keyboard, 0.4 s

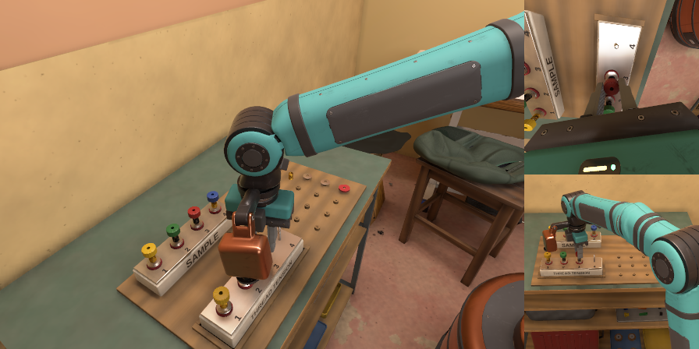R -19 457 403, 0 100 0, 97 0 -25, 25. Camera 1279, -3 59 81, 100 4 0

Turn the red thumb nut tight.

> e45 x25
